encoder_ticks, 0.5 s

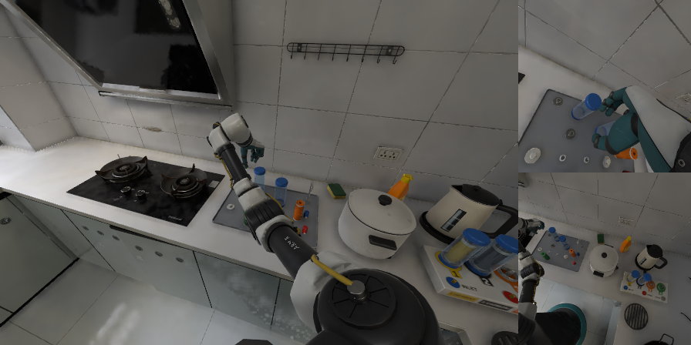R joints 55 23 69 -18 -103 52, 559 -514 1047, 0 0 -100, 24 -97 0, 41, tips 15 19 124, 24 75 125, 6 75 125, -10 40 66, -22 39 59. Torso joints 347. Base. Head -45 34. Camera 73 -67 1465, 56 -59 -58, -71 -71 2
2668,2312,2832,1840,876,2645,41,15,19,124,24,75,125,6,75,125,-10,40,66,-22,39,59,347,0,0,2048,1535,2433

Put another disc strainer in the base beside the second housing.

2538,2307,2783,1865,1019,2748,25,15,27,124,24,67,125,6,67,125,-10,41,66,-21,39,59,347,0,0,2048,1536,2434
